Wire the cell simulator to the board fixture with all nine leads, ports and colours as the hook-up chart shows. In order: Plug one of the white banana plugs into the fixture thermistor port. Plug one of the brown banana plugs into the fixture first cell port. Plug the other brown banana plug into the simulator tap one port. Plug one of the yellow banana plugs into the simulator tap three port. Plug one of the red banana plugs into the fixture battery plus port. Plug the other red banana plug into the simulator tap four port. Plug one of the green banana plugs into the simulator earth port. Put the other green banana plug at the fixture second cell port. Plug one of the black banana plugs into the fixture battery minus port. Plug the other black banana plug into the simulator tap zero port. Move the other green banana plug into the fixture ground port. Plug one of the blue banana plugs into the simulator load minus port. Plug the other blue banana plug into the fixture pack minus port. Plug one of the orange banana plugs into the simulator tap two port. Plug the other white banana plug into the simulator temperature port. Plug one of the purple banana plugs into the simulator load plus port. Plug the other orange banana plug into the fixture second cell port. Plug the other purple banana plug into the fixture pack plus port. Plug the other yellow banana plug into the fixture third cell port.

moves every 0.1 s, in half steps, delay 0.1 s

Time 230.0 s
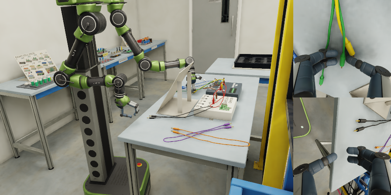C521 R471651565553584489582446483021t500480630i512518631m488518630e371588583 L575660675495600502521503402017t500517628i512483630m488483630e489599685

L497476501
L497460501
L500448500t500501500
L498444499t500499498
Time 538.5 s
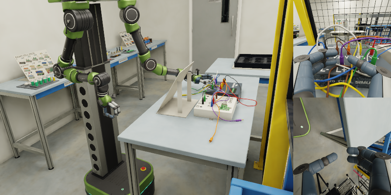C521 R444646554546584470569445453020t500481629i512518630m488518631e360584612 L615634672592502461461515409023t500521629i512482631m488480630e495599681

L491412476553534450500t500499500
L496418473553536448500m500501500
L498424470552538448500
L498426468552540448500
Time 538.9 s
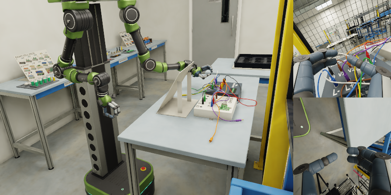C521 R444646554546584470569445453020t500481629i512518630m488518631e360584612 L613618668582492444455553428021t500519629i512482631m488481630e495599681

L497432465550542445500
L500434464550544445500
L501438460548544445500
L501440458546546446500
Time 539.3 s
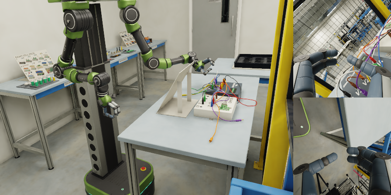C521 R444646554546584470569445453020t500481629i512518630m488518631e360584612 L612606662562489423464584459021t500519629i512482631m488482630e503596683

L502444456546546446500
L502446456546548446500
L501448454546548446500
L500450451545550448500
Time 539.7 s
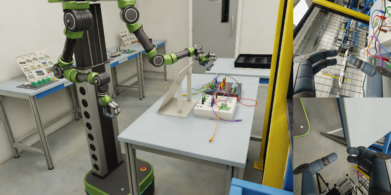C521 R444646554546584470569445453020t500481629i512518630m488518631e360584612 L612597654536497407488599492021t500519629i512482631m488482630e512591683

L501452448545552448500
L502454446545552450500
L503456442545552450500
L502460439545552450500
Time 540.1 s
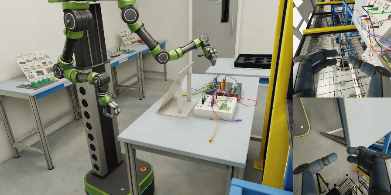C521 R444646554546584470570445453020t500481629i512518630m488518631e360584612 L612589645508517402521596518021t500519629i512482631m488482630e523585681

L501462435545554450500
L500466432544554452500
L499472428546554452500
L498478425546554452500
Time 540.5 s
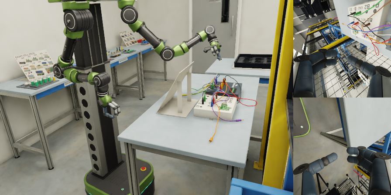C521 R444646554545584470570445453020t500481629i512518630m488518631e360584612 L613584634486543411555578529021t500519629i512482631m488482630e531579674

L499486422547554455500
L498496419547554455500
L499508417549552455500
L496520418548550457500
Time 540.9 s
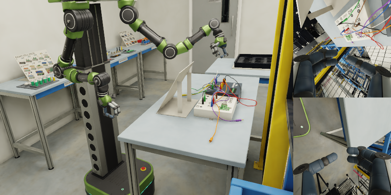C521 R444646554545584470569445453020t500481629i512518630m488518631e359584612 L613582622476571434582551525021t500519629i512482631m488482630e536574663

L495534420550550458500
L496550425550548460500
L495566435549544462500
L495576446546540465500
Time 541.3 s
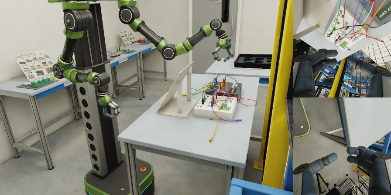C521 R444646554545584470569445453020t500481629i512518630m488518631e359584612 L613588609481592465597523508021t500519629i512482631m488482630e534574650

L496576463537532472500
L495568477529524478500
L497544490517514487500
L497522497
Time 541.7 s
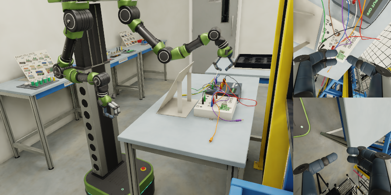C521 R444646554546584470569445453020t500481629i512518630m488518631e359583612 L613601602493599491599506490021t500519629i512482631m488482630e527577643

hold
hold
hold
B500500499
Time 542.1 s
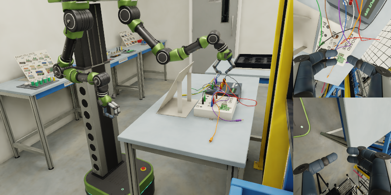C521 R444646554546584470569445453020t500481629i512518630m488518631e359583612 L613604601496600495599503488021t500519629i512482631m488482630e526578642

B501496491
B504488477
B506478461
B507470447
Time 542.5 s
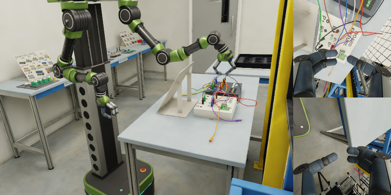C521 R439646551544584467567445451020t500481629i512518630m488518631e358584612 L611604591495600494599504483021t500519629i512482631m488482630e525578637

B508465436
B509462430
B509462430
B508465434
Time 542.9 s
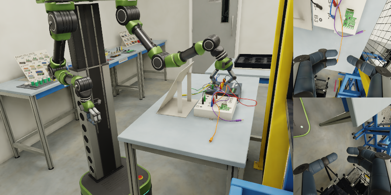C521 R417647534537584460557445438020t500481629i512518630m488518631e350584610 L592604540495600496594504465021t500519629i512482631m488482630e518578605

B507470443
B506476455
B504484470
hold
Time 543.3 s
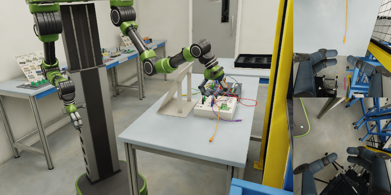C521 R396646525531584455547445430020t500481629i512518630m488518631e341583610 L570604504495600497587503451021t500519629i512482631m488482630e506579577

hold
hold
hold
hold
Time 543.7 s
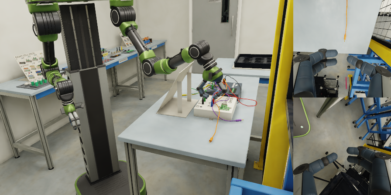C521 R395646525530584454546445430020t500481629i512518630m488518631e339583610 L570604503494600497587504450021t500519629i512482631m488482630e504578574

hold
hold
hold
hold
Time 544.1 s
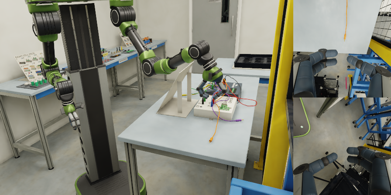C521 R395646524530584455546445430020t500481629i512518630m488518631e340584610 L569604502494600497587503450021t500519629i512482631m488482630e505578574

hold
L499522502
L500548500
L500584500
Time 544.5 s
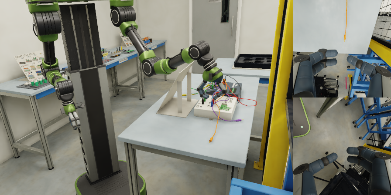C521 R395646525530584454546445430020t500481629i512518630m488518631e340583610 L569606502494600497587504450021t500519629i512482631m488482630e504579574

L500610500
L501630503
L501638503
L501632503
